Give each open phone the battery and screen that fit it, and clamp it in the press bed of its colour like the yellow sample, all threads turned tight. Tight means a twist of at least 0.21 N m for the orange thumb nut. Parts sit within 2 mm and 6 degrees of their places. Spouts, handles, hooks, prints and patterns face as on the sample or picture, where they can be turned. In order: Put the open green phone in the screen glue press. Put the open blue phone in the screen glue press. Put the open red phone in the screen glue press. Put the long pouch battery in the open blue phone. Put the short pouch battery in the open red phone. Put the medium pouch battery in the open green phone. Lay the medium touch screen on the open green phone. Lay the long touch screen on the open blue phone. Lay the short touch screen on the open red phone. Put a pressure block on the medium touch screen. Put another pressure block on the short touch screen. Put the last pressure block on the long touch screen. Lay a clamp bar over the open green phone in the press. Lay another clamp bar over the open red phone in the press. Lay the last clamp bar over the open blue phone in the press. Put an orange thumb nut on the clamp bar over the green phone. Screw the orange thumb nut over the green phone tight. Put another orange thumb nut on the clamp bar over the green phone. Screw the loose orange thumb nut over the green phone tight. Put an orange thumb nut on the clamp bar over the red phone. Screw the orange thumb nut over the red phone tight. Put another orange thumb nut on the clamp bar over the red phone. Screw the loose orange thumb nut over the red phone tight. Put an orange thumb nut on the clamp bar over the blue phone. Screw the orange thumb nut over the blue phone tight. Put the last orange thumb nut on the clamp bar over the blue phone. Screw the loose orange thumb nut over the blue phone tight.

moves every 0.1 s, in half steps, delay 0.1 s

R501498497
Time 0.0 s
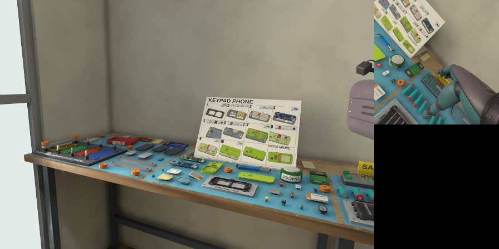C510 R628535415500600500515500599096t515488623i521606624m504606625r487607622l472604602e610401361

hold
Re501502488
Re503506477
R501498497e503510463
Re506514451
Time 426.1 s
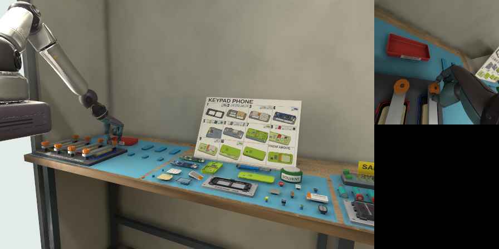C510 R410573521500600499577501564010t513530624i518565625m506545563r490543556l478542551e354448467

R498498501502512499500
R500498500500512500500
R500498500500512500500t515531487
R500496500500514500500
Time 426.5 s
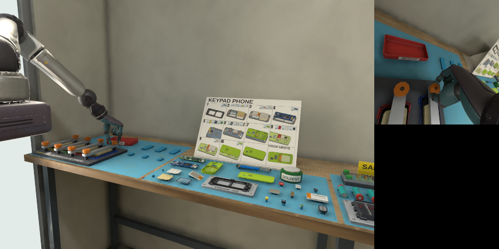C510 R410572521500600500581500559010t513529624i518565625m506545563r490543556l478542551e339459465

R499498498500514500500
R501498497500516500500
R501498497502516499500
R502498499500518500500
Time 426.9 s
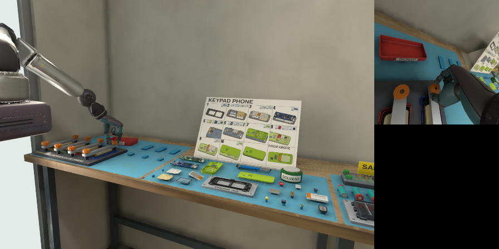C510 R410572521500600500585500553010t513529624i518565625m506545563r490543556l478542551e331466464

R502498499500518500500t516531487
R501498497500518500500
R501498497500518500500
R501498497500516500500
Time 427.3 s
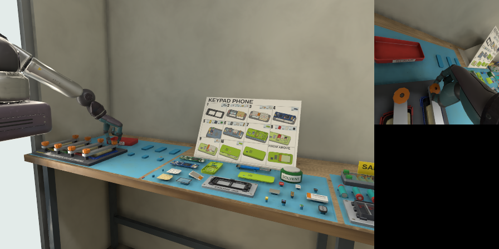C510 R410572521500600500589500546010t513529624i518565625m506545563r490543556l478542551e326473462

R502498499500518500500
R501498497500518500500
R501498497500518500500e481544491
R501498497500500500500
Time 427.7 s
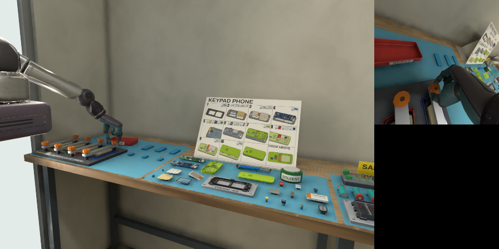C510 R410572521500600500592500539010t514530624i518565625m506545563r490543556l478542551e323479461

Rt507527489
Rt490516493i503473488
Rt489502500i503475489
hold
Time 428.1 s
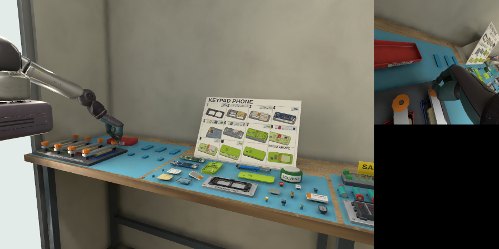C510 R411572522500600500592500540000t527558614i518560624m506545563r490543556l478542551e323480461

R501498497500500500500t492500501
R500498496t493501501i504474488
hold
Rt494502500i505474489
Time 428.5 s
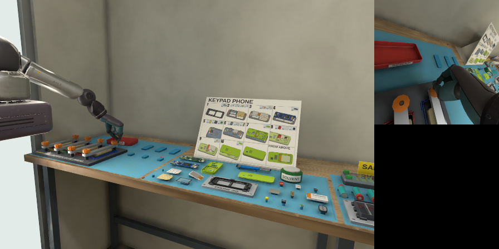C510 R411572523500600501592499540000t524558615i516559624m506545563r490543556l478542551e323479461

hold
Rt495502499
Rt493495502i503482492m500500502r500499502l500499501
Rt492478507i501499498m500500504r500496504l501498503
Rt491467508i499513501m500499509r500498508l501498504
Rt492465509i499516502m500499506r500499505l501499507
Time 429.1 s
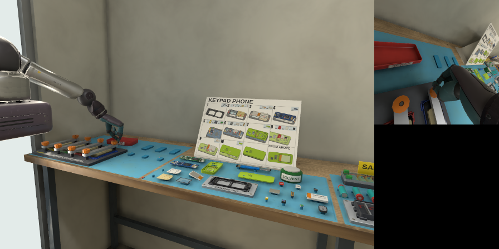C510 R411572523501600501592499540000t523554615i516560624m506544566r490540559l478540553e323479461

R498506490t491460508m500500503r500500503
Rt492462506i500505500m500500502r500500502
Rt492463504r500500502
Rt492466504i500499499m500500502r500500502
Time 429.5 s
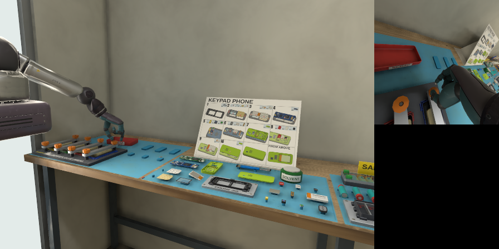C510 R411570523501600502592499540012t517532620i515574626m506543571r490540564l479539559e323479461

Rt493469503m500500502r500500502
Rt500496501m500500502
Rt504514501
Rt504517500
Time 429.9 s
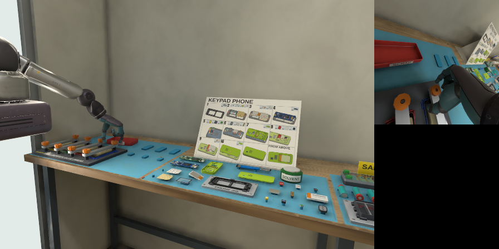C510 R410572522500600500592500540038t512505624i515574625m506543574r490540566l479539559e323480461

Rt502512500
Rt501506500
hold
hold
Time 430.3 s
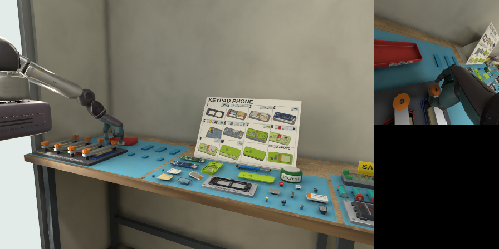C510 R410572522500600500592500540023t515520625i515574625m506543574r490540566l479539559e323479461

hold
hold
hold
hold
R503498497
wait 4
R498500495498482501500
R494502492499464503500
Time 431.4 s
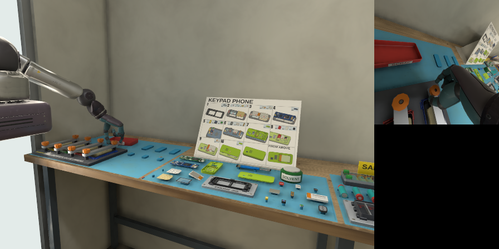C510 R411572522500600500592500540023t515520625i515574625m506543574r490540566l479539559e324479461

R495502489499456503500
R500504487498460501500e638348532
R501502488497464499500e688342527
R501498493497468499500e717356518
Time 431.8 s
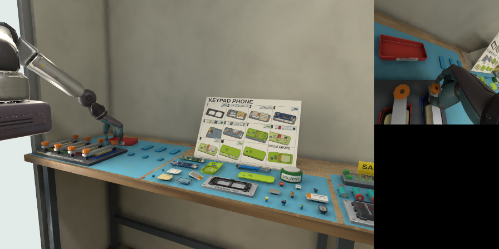C510 R410573521499600499583501556023t516520625i515574625m506543574r490540566l479539559e335463465

R501492497500464500500
R500490500502452499500t496500499
R500488500504440498500t494500499
R500490500504430500500t491500499
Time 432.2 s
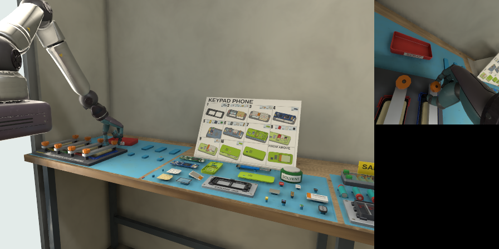C510 R409574520499600497571502570022t521521625i515574625m506543574r490540566l479539559e368443467

R502490499503424501500t489500500
R503494497503422501500t488501500
R499496498502420504500t496500500
R498498496502422504500t502500500
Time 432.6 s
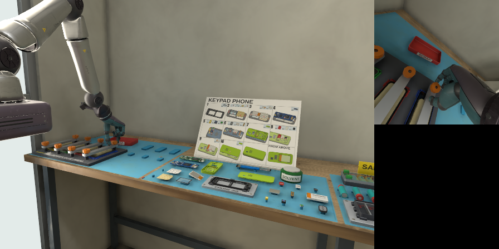C510 R410572520501600499541501591023t512520624i515574625m506543574r490540566l479539559e397438462

R498500496501426502500t504500500
R502498495501440502500
R501500493501454502500
R501500493501472502500
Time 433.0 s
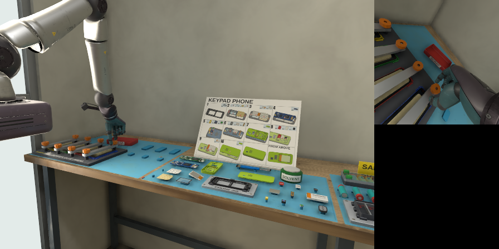C510 R409572520500600499503501600023t514520624i515574625m506543574r490540566l479539559e419441454

R500500496
hold
hold
hold
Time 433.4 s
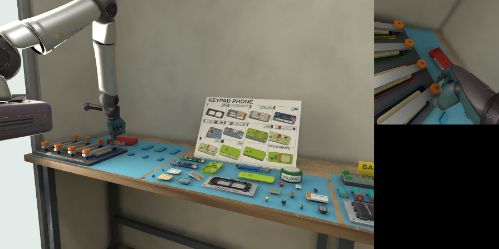C510 R409572520500600500491500600023t515520624i515574625m506543574r490540566l479539559e426443451

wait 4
R499500498
hold
hold
R500500500t500504500i500495500
R503500503500502500500
R504500505t500504500i500495500
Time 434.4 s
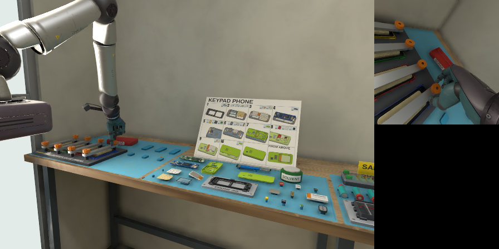C510 R409572520500600500491500600021t515521624i515573625m506543574r490540566l479539559e427444451

R504498505500504500500t500504500i500495500
R503498501500504500500i499500500
R502498499500506500500t500504500i500501500
R501498497500510500500t500499500i500499500
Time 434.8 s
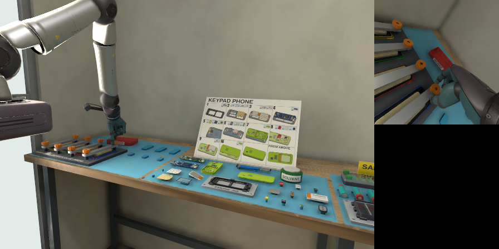C510 R409572521500600499492500600014t515526624i515568626m506543574r490540566l479539559e426444451

R501498497500518500500t501509498i502488498m500500499r500500499l500500499
R499500498500528500500t501516496i502481495m500500497r500500497l500500497
R499500498500536500500t501512497i502486496
R499498498500542500500t501513497i502485496m500500497r500500497l501501497
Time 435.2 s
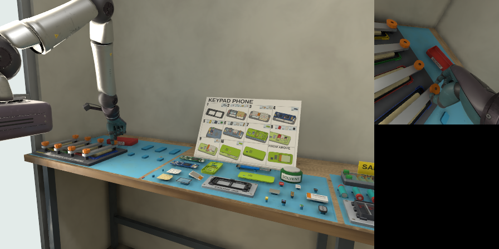C510 R410572521499600499500501600012t515528624i515566626m507543573r490540565l479540558e422442453

R501498497499546498500t503516496i503483495m500500497r500500497l501501498
R501498497499546498500t504519494i503480493m500500497r500500497l501501498
R501498497499546498500t506522493i503478492m500500497r500500497l500500498
R501498497500546500500t507525491i503475490m500500497r500500497l500500498
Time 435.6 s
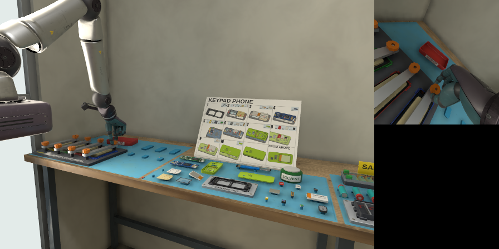C510 R410573521499600499522501597010t512528624i517565625m507544569r490540561l479541555e408439459

R501498497500548500500t508527490i503473489m500500497l500500498
R501498497500548500500t510528489i503472488m500500497r500501498l500501498
R503498497499548498500m500500497
R502498495499546498500t513528490m500501498r500501499l500501499
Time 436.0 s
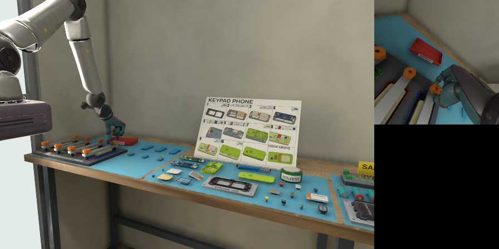C510 R409573521499600499545501589009t509529623i516565625m507544565r490540558l479541552e394439463

R503498492499548498500t515528489i505473489r499501499e365520517
R503498492499544498500
R501498497500490500500t517528489r500501499
hold
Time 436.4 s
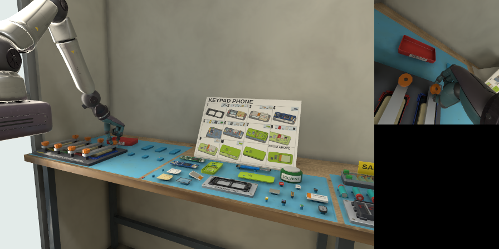C510 R410573521499600499565501576009t507530623i518565625m507545563r490541557l478542551e376440466

Rt518527489r500501499
hold
hold
Rt511518495i501483494
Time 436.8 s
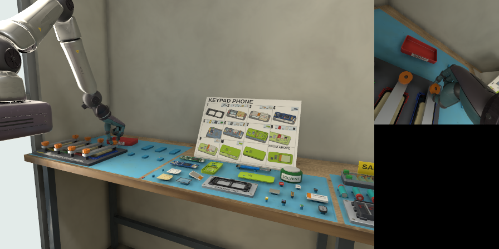C510 R410573521499600499557501582010t510529623i518565625m507545563r490542556l478542551e384439465

Rt502503499i500497499
Rt500498500i500502500
Rt500497500i500504500
Rt502491500i500508500m500500502r500499502l500499501
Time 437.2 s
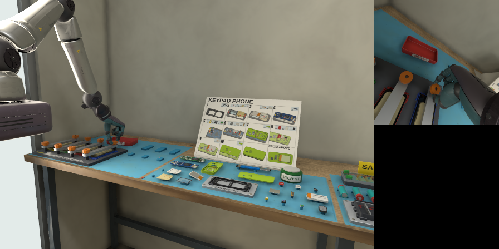C510 R410573521499600499556501583012t508527623i518566625m507545563r490542556l478542551e385439465

R501498497t505487500i499512500m500499506l500500503
Rt505491501i498508500m500498507r500499506l500498505
Ri498503500m500499507r500499504l500499503
Rt502500501i498500500m500500505l501498504
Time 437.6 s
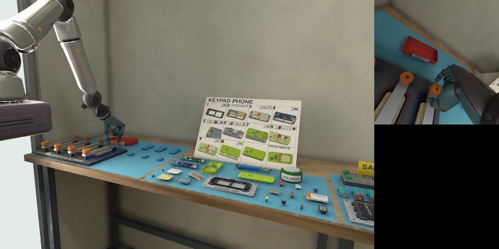C510 R409572521499600499557501582029t513516624i517577625m507543568r490541559l478541554e384439465

Rt501501500r500500502
R501494497m500501502r500500502l501499503
R501488497502500499500r500500502
R501474497r500500502
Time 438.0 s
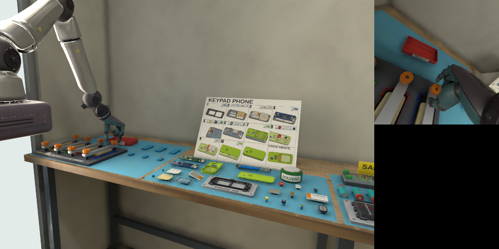C510 R409572521499600499557501582029t515516624i515577625m507543573r490541563l479539558e384439465

R501450497r500500502l500500501
R500424496502500499500r500500502
R501396493
R504384485
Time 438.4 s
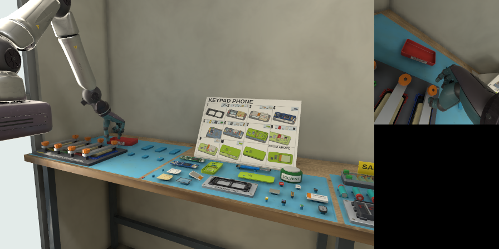C510 R409567521500600500557500582029t515516624i515577625m507544574r490540565l479539560e382435462

R507390473
R511410462500498500500
R513444457
R512470459
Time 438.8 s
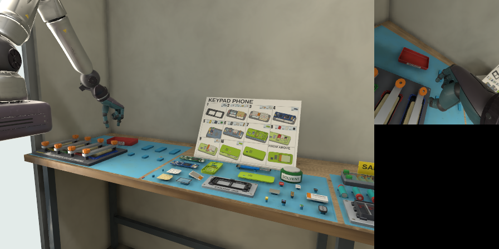C510 R410550519500600500556500583029t515516624i515577625m507544574r490540566l479539560e373425452

hold
hold
R501498493
hold
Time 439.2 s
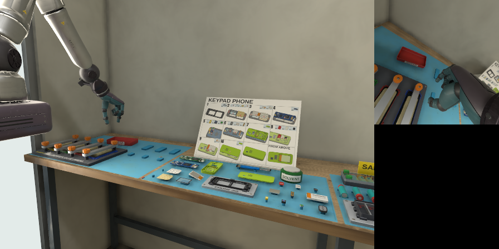C510 R412547514500600500556500583029t515516624i515577625m507544574r490540566l479539560e375421447

hold
hold
hold
hold
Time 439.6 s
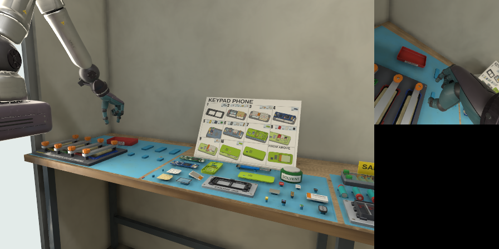C510 R412547514500600500556500583029t515516624i515577625m507544574r490540566l479539560e376421447

hold
hold
hold
hold
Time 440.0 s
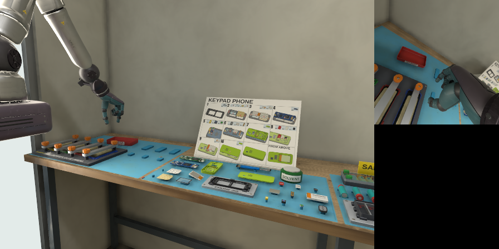C510 R412547514500600500556500583029t515516624i515577625m507544574r490540566l479539560e376421447

done
